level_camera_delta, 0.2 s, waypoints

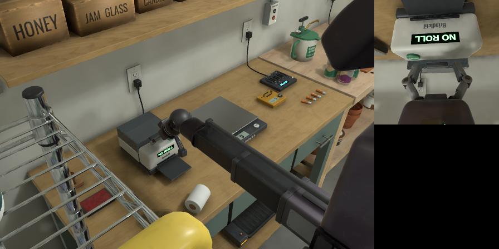R -106 800 939, -41 79 46, -74 1 -67, 64. Camera 928, 0 62 79, 100 1 0

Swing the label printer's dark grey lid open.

R490505512496500496500
